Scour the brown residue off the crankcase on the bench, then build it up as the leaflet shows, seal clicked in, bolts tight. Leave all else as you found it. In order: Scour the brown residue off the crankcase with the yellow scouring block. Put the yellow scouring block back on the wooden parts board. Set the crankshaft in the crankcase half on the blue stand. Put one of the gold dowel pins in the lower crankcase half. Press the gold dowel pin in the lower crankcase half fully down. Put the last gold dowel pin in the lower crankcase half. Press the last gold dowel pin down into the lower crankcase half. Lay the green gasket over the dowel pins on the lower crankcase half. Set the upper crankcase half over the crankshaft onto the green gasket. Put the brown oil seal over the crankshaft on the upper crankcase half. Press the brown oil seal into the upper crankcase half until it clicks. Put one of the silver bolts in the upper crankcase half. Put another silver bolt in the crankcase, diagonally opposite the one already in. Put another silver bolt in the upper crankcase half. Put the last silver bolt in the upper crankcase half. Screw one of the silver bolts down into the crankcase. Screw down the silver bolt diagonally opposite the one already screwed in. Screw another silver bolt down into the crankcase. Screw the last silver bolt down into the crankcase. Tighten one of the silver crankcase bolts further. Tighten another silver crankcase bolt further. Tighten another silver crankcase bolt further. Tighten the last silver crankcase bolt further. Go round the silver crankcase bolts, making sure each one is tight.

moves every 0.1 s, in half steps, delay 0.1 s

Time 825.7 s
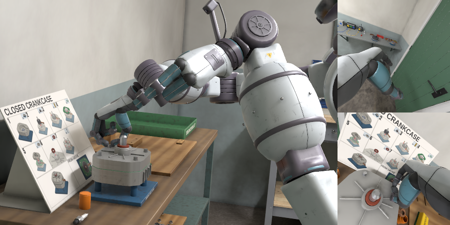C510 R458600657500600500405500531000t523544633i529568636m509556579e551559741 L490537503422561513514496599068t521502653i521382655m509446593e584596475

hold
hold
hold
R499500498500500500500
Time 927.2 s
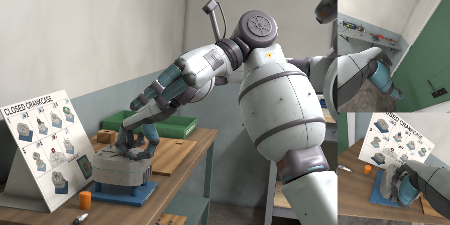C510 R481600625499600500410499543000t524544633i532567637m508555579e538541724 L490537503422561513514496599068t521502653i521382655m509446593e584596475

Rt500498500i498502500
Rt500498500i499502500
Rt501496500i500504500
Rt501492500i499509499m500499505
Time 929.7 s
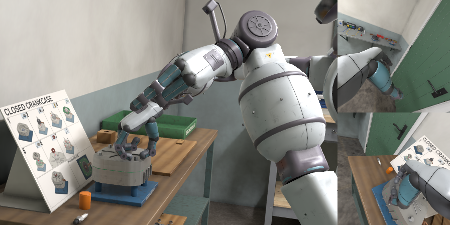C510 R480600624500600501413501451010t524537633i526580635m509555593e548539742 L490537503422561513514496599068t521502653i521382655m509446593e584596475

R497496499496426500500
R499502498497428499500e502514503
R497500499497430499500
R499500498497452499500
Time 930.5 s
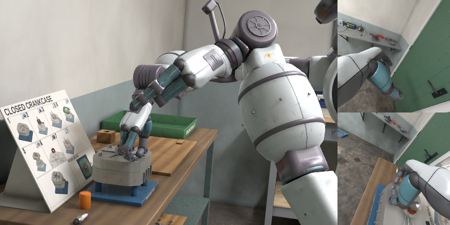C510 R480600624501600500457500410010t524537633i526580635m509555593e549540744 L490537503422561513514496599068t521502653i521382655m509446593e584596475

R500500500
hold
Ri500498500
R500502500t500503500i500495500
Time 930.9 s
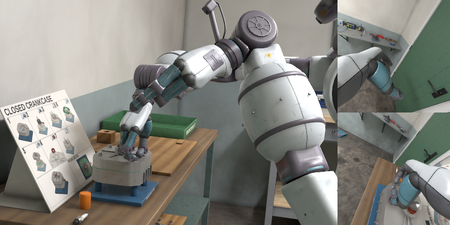C510 R480600624500600500456500410010t524537633i526580635m509555593e550539744 L490537503422561513514496599068t521502653i521382655m509446593e584596475

R498502501502502499500t500504500
Ri500495500
R500500500500502500500t500503500i500495500e500490500
R502502499500502500500t500503500
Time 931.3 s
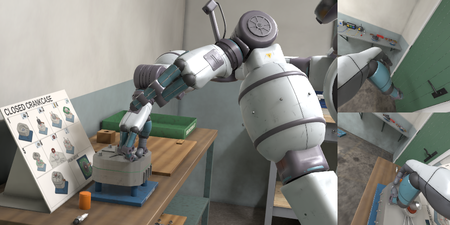C510 R479600624500600500456501410003t524541633i527574635m509555593e549539743 L490537503422561513514496599068t521502653i521382655m509446593e584596475

R500500500500506500500t500503500i501495500
R500500500500520500500t500500499i501495500
R501500502500530500500t500500499i500500499
R501500502500524500500t501507496i501494496m500500498
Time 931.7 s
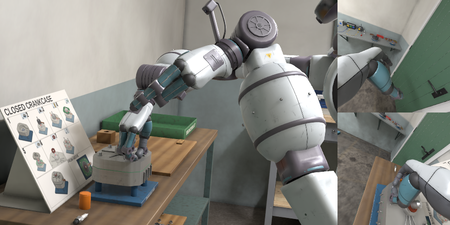C510 R479600624500600500447500415000t524542633i527570636m509555593e550537744 L490537503422561513514496599068t521502653i521382655m509446593e584596475

Rt502514493i502488492m500499496
Rt502517492i503485491
Rt502515493m500500496
Rt502516493i503484492m500500496
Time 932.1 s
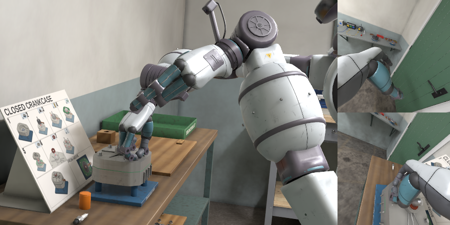C510 R480600624501600500441500419000t524544632i527569634m509554590e550536744 L490537503422561513514496599068t521502653i521382655m509446593e584596475

R502500499500510500500i502484491m500500496
R502500499500526500500t502516492m500500496
R500502500500528500500i503484490m500500496
R498502501500516500500e500490500
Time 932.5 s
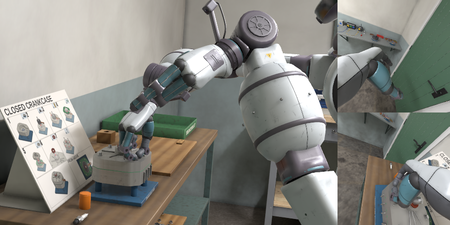C510 R480600624501600500433500426000t523545633i527569635m509554584e550535744 L490537503422561513514496599068t521502653i521382655m509446593e584596475

Rm500500496
hold
R500502500
R500502500500504500500m500502498
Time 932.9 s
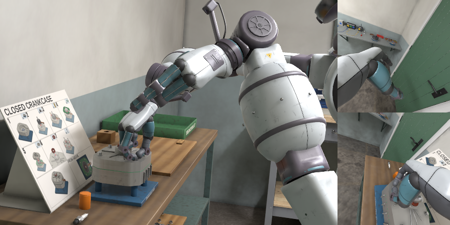C510 R480600624500600500430500429000t523545633i527569635m509554580e550534744 L490537503422561513514496599068t521502653i521382655m509446593e584596475

R500502500500520500500
R501502502500532500500
R501502502502524499500
R500502500
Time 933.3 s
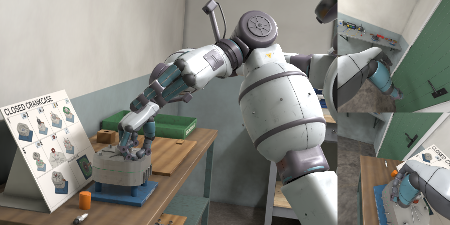C510 R480600624500600499420500439000t523545633i527569635m509556578e550534744 L490537503422561513514496599068t521502653i521382655m509446593e584596475

hold
hold
R501502502500518500500
R501502502500532500500
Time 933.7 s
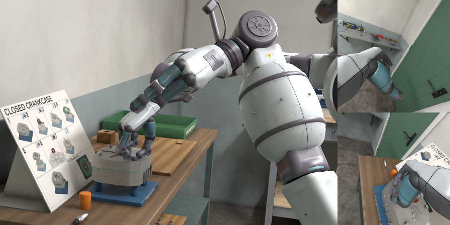C510 R480600624501600500419501441000t523545633i527569635m509556578e550534744 L490537503422561513514496599068t521502653i521382655m509446593e584596475

R500502500501528502500
hold
hold
hold
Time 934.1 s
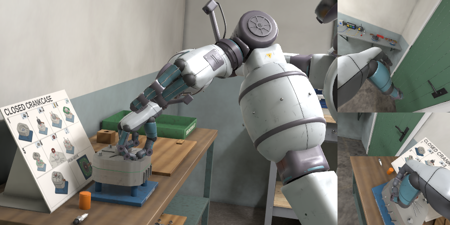C510 R480600625500600500411500454000t522544633i527569635m509556578e549535743 L490537503422561513514496599068t521502653i521382655m509446593e584596475

hold
R501504502500518500500e495496496
R501504502500532500500
R502504499500526500500
hold
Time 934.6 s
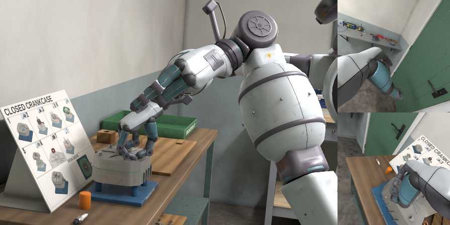C510 R480600625500600500407500463000t522545633i527569635m509556578e548534741 L490537503422561513514496599068t521502653i521382655m509446593e583596475

Rt507517492
R500504500502502499500
hold
hold
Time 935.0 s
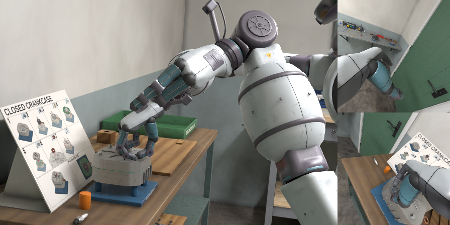C510 R480600625500600500405500468000t522544633i527569635m509556578e547534741 L490537503422561513514496599068t521502653i521382655m509446593e583596475

R502504499500516500500
R502504499500532500500
R502504499500528500500
hold
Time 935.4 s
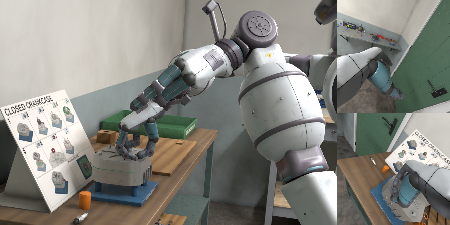C510 R480600625500600500402500478000t522544633i527569635m509556578e546535739 L490537503422561513514496599068t521502653i521382655m509446593e583596475

hold
hold
R501506497500516500500e491496484
R503506496500532500500
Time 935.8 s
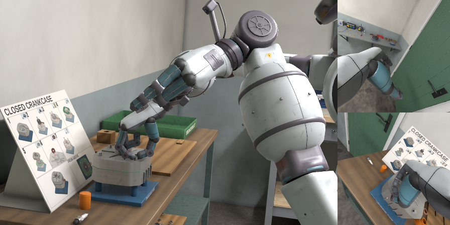C510 R480600625500600500401500483000t522544633i527569635m509556578e546535738 L490537503422561513514496599068t521502653i521382655m509446593e583596475

R503506496502526499500
R502506495502512499500
hold
hold
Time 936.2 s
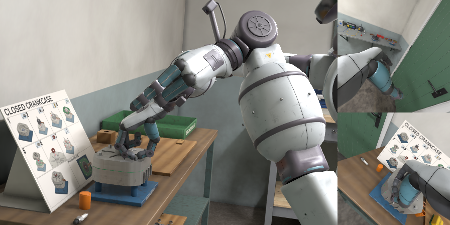C510 R480600625500600500400500499000t521544633i527569635m509556578e544534735 L490537503422561513514496599068t521502653i521382655m509446593e584596475

hold
R502506495500516500500
R502506495500530500500t508517491
R502506495500526500500
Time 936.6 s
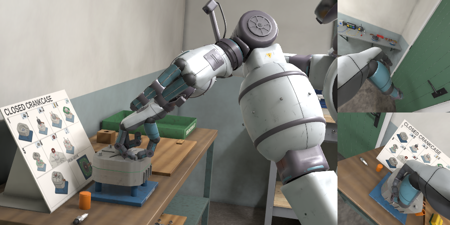C510 R480600625500600500400500503000t521545633i527569635m509556578e543535734 L490537503422561513514496599068t521502653i521382655m509446593e584596475

hold
hold
R501506493502500499500
hold
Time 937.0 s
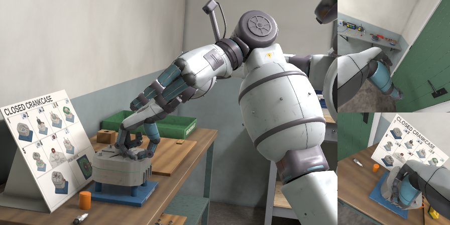C510 R480600625500600499401500514000t521545633i527568635m509556578e542535732 L490537503422561513514496599068t521502653i521382655m509446593e584596475

hold
R501506493500518500500e489496481
R501506493500532500500
R501506493502526499500
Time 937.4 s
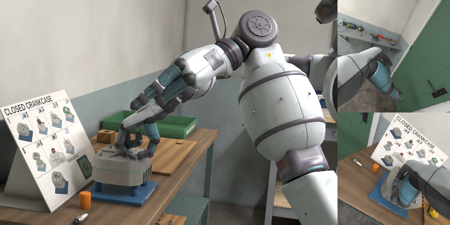C510 R480600625500600500402500518000t521545633i527568635m509556578e541535731 L490537503422561513514496599068t521502653i521382655m509446593e584596475

Rt509517491i503486491
R501506493
hold
hold
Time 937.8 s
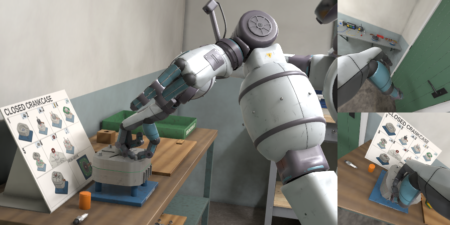C510 R481600625500600500404500529000t521545633i528568635m509556578e540535728 L490537503422561513514496599068t521502653i521382655m509446593e584596475

R500506491500518500500
R501506490500532500500
R501506490502526499500
R500506491
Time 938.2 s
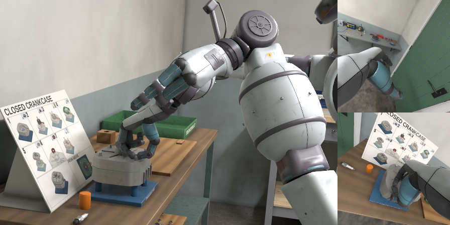C510 R481600625500600499408500539000t523545633i528569635m509556578e538536725 L490537503422561513514496599068t521502653i521382655m509446593e584596475

hold
hold
R499500498500500500500
hold
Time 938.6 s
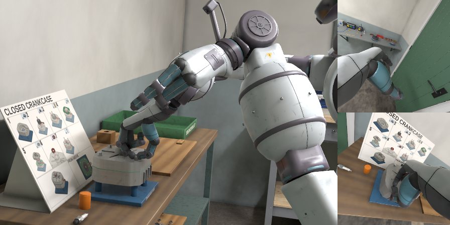C510 R481600625500600500410500543000t523545633i528569635m509556578e538536723 L490537503422561513514496599068t521502653i521382655m509446593e584596475

hold
hold
R500500500
hold
hold
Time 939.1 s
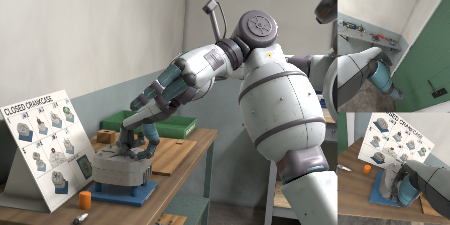C510 R481600626500600500410500543000t524545633i528569635m509556578e538536724 L490537503422561513514496599068t521502653i521382655m509446593e584596475

hold
R500500500
hold
Rt507517492i503485491
hold
Rt505514493i502488493
Rt501505498i501495498
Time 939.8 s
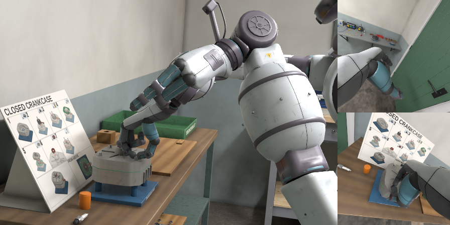C510 R481600626500600500410500543000t525545633i527569635m509556578e538536724 L490537503422561513514496599068t521502653i521382655m509446593e584596475

Rt499500499i501500500
Rt499499499i500501500
Rt499498500
Rt500498500i500502500
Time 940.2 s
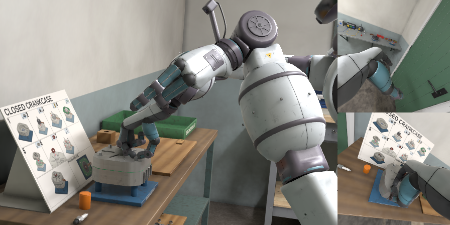C510 R481599626500600500410500543000t525544633i528569635m509556578e538536724 L490537503422561513514496599068t521502653i521382655m509446593e584596475

Rt500496500i500503500
Rt500492500i499509500m500499504
Rt500494500m500499507
Rt500497500m500500507
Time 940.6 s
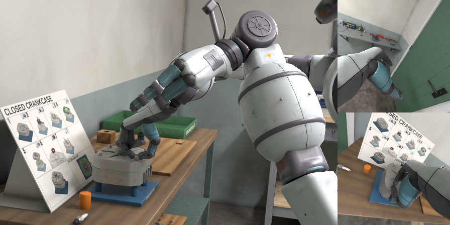C510 R481600626500600500410500543004t525540633i527573635m509556579e538536724 L490537503422561513514496599068t521502653i521382655m509446593e584596475

Rm500500508
R499502494m500500507
R497504490m500499506
R497504490
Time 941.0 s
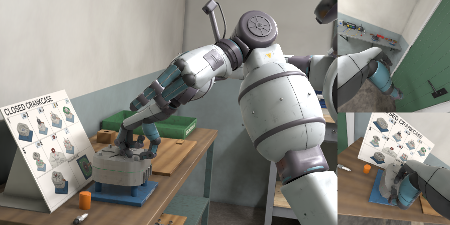C510 R481600625500600500410500544010t525537633i526579635m509555589e538536724 L490537503422561513514496599068t521502653i521382655m509446593e584596475

hold
Rm500500501
hold
hold
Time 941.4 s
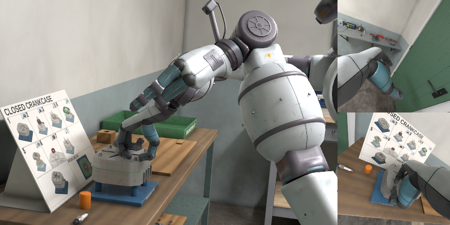C510 R481600624500600500410500544009t525537633i526579635m509554592e537537723 L490537503422561513514496599068t521502653i521382655m509446593e584596475

R500478500
R500458500
R500452500500492500500
R503468501500482500500e509476520
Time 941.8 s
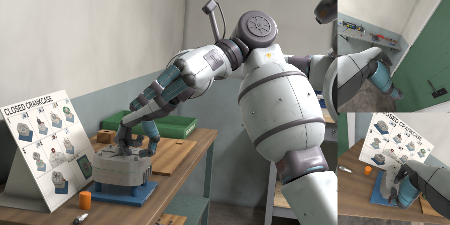C510 R480596624500600500410500543009t525537633i526579635m509554593e537535723 L490537503422561513514496599068t521502653i521382655m509446593e584596475

R501478502500470500500
R498486501500464500500
R498488501499462498500
R500490500499462498500
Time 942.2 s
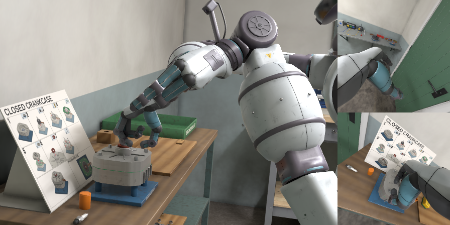C510 R481591624500600501404500526009t525537633i526579635m509554593e540531728 L490537503422561513514496599068t521502653i521382655m509446593e583596475

R500490500498462501500e521494538
R502490499498462501500e520492532
R501488502498462501500
R500488500497462499500
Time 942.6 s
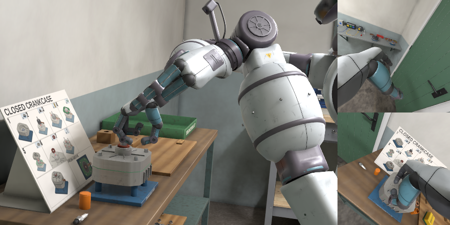C510 R481589624500600501400500500009t525537633i526579635m509554593e543530734 L490537503422561513514496599068t521502653i521382655m509446593e584596475

R501490502499462498500
R500488500500462500500
R500488500498462501500e516496525
R500488500497462499500
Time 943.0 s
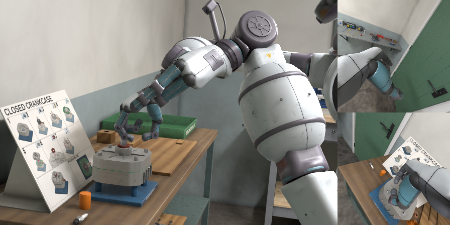C510 R481586624500600501404500473009t525537633i526579635m509554593e547530740 L490537503422561513514496599068t521502653i521382655m509446593e584596475

R498488501497462499500
R498486501497462499500
R500490500500462500500
R500490500500464500500
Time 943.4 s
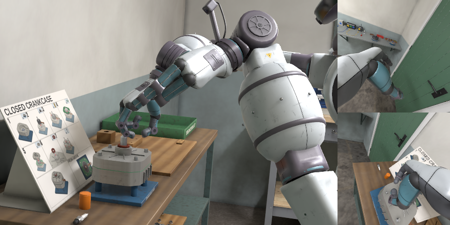C510 R481584624500600500415500448009t525537633i526579635m509554593e550530744 L490537503422561513514496599068t521502653i521382655m509446593e583596475

R500490500499470498500e506496506
R500492500499474498500
R500494500500480500500
R500500500500486500500
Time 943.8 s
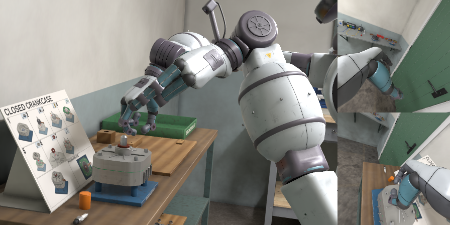C510 R481581624500600500428500430009t525537633i526579635m509554593e551530745 L490537503422561513514496599068t521502653i521382655m509446593e584596475

hold
hold
hold
Rt500499502i499502503m500500501
Rt500492510i499512513m499501514
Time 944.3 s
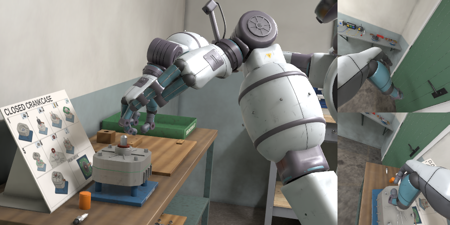C510 R481581624500600500433500426009t525537633i526579635m509554593e551530745 L490537503422561513514496599068t521502653i521382655m509446593e584596475

Rt500477519i500531520m498518541
Rt501463518i503542515m499545556
Rt499462510i507535505m501569545
Rt498473501i507518499m502553520
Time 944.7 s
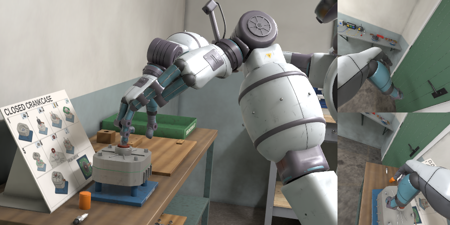C510 R481581624500600500433500426071t525508653i527618656m507582644e551530745 L490537503422561513514496599068t521502653i521382655m509446593e584596475

Rt497486498i505507498m502534503
Rt498493498m501514499
hold
Rm500503500
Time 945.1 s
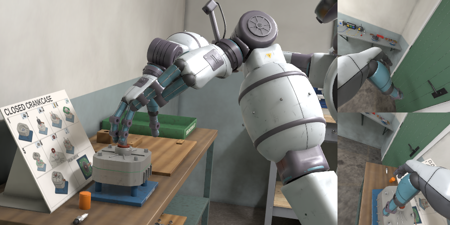C510 R481581624500600500433500426119t522487652i533629654m509629654e551530745 L490537503422561513514496599068t521502653i521382655m509446593e584596475

Rt499507501i500494501m500495500
Rt500511501i500490501m500491500
Rt500513501i500488501m500489500
Rt500512500i501489500m500489500
Rt500511500i501489500m500489500
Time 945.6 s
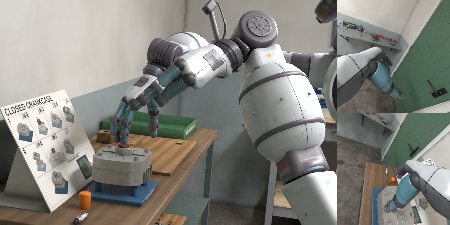C510 R481581624500600500433500426103t522497653i533619654m509622654e551530745 L490537503422561513514496599068t521502653i521382655m509446593e584596475

Rt500511500i500489500m500489500
Rt500511500i500489500m500489500
Rt500511500i500489500m500489500
Rt500511500i500489500m500489500
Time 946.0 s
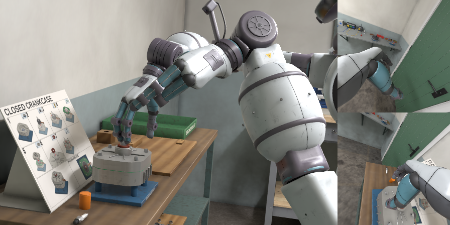C510 R481581624500600500433500426076t522510653i534606654m509608654e551530745 L490537503422561513514496599068t521502653i521382655m509446593e584596475

Rt500510500i500489500m500489500
Rt500509500i500489500m500489500
Rt500509500i500489500m500489500
Rt500509500i500489500m500489500
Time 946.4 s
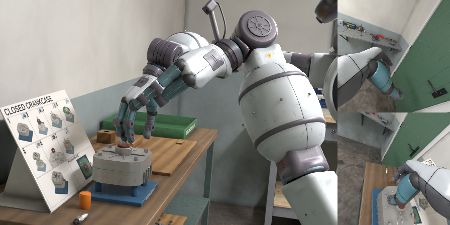C510 R481581624500600500433500426050t522523653i534592655m509594654e551530745 L490537503422561513514496599068t521502653i521382655m509446593e584596475

Rt500509500i500490500m500489500
Rt500510500i500495500m500495500
Rt500503500i500496500m500495500
Rt500503500m500497500
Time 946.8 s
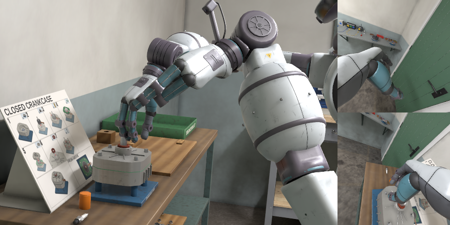C510 R481581624500600500433500426027t522533653i534580655m509581654e551530745 L490537503422561513514496599068t521502653i521382655m509446593e584596475

Rm500499500
Rt501511497i499494498m500496498
Rt500502500i499500500m500499500
Rt500505499i500498500m500497500
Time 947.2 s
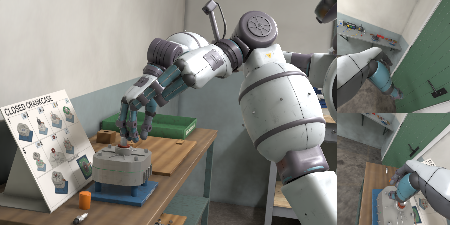C510 R481581624500600500433500426020t522538653i534577654m509579654e551530745 L490537503422561513514496599068t521502653i521382655m509446593e584596475

Rt499495501i501503501m500502501
Rt499498501m500501501
hold
Ri500501500
hold
R501510502500494500500
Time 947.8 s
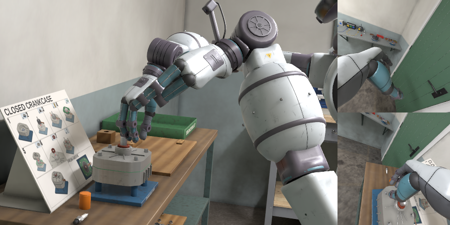C510 R481581624500600500433500426020t521538654i534578655m509579655e551530745 L490537503422561513514496599068t521502653i521382655m509446593e584596475

R501524502500490500500
R501536502499486498500
R500536500497486499500
R500534500498486501500
